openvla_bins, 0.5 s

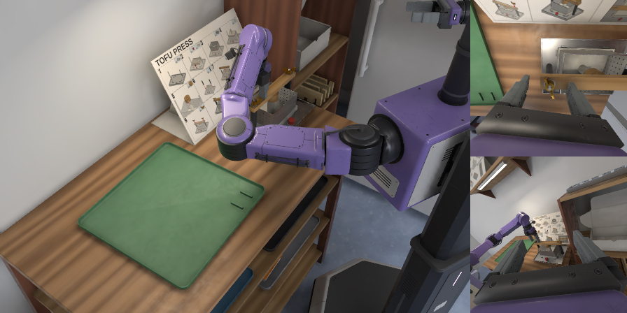R 529 -431 1410, -99 -5 15, 16 -55 82, 94. L 58 -178 1477, 0 72 70, 71 -49 50, 74. Base. Camera 1055, 0 -71 -70

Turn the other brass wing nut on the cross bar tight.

128 128 128 128 128 128 255 128 128 129 127 120 120 119 128 128 128
